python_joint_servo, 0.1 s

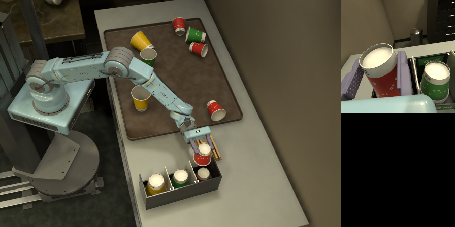R joints -3 55 -2 80 -135 78 -62, 781 -141 1035, 57 -82 -1, -82 -57 0, 53. Torso joints 525. Base. Camera 831 -904 2335, -12 56 -82, 96 29 5
arm.servo_j([-0.048, 0.961, -0.035, 1.391, -2.360, 1.355, -1.077])
arm.gripper.move(0.053)
torso.move(0.525)
base.move(0.000, 0.000, 0.000)

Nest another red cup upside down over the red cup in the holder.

arm.servo_j([-0.005, 1.023, -0.034, 1.298, -2.355, 1.299, -1.073])
arm.gripper.move(0.052)
